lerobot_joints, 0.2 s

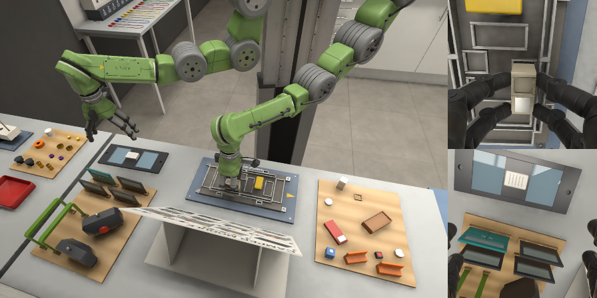R joints 70 9 70 28 128 137 -32, 251 -670 202, 0 0 -100, 0 100 0, 126, tips 18 -74 147, 18 74 147, -18 74 147, -18 -74 147. L joints -58 32 17 44 142 114 5, 371 -270 67, 0 0 -100, 96 -26 0, 19, tips 18 18 146, 18 -17 146, -18 -17 146, -18 18 146. Torso joints 825. Base. Camera 852 -251 776, -67 -5 -74, 0 100 -6
{"right_j1.pos": 70.2, "right_j2.pos": 8.6, "right_j3.pos": 70.5, "right_j4.pos": 28.5, "right_j5.pos": 128.1, "right_j6.pos": 137.1, "right_j7.pos": -32.0, "right_grip.pos": 100, "right_thumb_x.pos": 18.4, "right_thumb_y.pos": -73.8, "right_thumb_z.pos": 146.7, "right_index_x.pos": 18.4, "right_index_y.pos": 73.7, "right_index_z.pos": 146.7, "right_middle_x.pos": -18.4, "right_middle_y.pos": 73.7, "right_middle_z.pos": 146.7, "right_ring_x.pos": -18.4, "right_ring_y.pos": -73.7, "right_ring_z.pos": 146.7, "left_j1.pos": -58.0, "left_j2.pos": 32.2, "left_j3.pos": 17.3, "left_j4.pos": 43.9, "left_j5.pos": 142.4, "left_j6.pos": 114.5, "left_j7.pos": 4.8, "left_grip.pos": 15, "left_thumb_x.pos": 18.4, "left_thumb_y.pos": 18.2, "left_thumb_z.pos": 146.0, "left_index_x.pos": 18.4, "left_index_y.pos": -17.0, "left_index_z.pos": 146.1, "left_middle_x.pos": -18.4, "left_middle_y.pos": -17.3, "left_middle_z.pos": 146.4, "left_ring_x.pos": -18.4, "left_ring_y.pos": 17.8, "left_ring_z.pos": 146.1, "t1.pos": 824.9, "forward.pos": 0.0, "left.pos": 0.0, "turn_left.pos": 0.0}

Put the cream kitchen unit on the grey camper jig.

{"right_j1.pos": 70.2, "right_j2.pos": 8.8, "right_j3.pos": 70.2, "right_j4.pos": 28.4, "right_j5.pos": 128.2, "right_j6.pos": 137.0, "right_j7.pos": -32.0, "right_grip.pos": 100, "right_thumb_x.pos": 18.4, "right_thumb_y.pos": -73.8, "right_thumb_z.pos": 146.7, "right_index_x.pos": 18.4, "right_index_y.pos": 73.6, "right_index_z.pos": 146.7, "right_middle_x.pos": -18.4, "right_middle_y.pos": 73.6, "right_middle_z.pos": 146.7, "right_ring_x.pos": -18.4, "right_ring_y.pos": -73.6, "right_ring_z.pos": 146.7, "left_j1.pos": -57.9, "left_j2.pos": 32.1, "left_j3.pos": 17.4, "left_j4.pos": 44.1, "left_j5.pos": 142.5, "left_j6.pos": 114.2, "left_j7.pos": 4.9, "left_grip.pos": 3, "left_thumb_x.pos": 18.4, "left_thumb_y.pos": 10.6, "left_thumb_z.pos": 143.0, "left_index_x.pos": 18.4, "left_index_y.pos": -5.2, "left_index_z.pos": 141.6, "left_middle_x.pos": -18.4, "left_middle_y.pos": -5.2, "left_middle_z.pos": 142.3, "left_ring_x.pos": -18.4, "left_ring_y.pos": 5.4, "left_ring_z.pos": 141.1, "t1.pos": 824.9, "forward.pos": 0.2, "left.pos": 0.0, "turn_left.pos": 0.0}
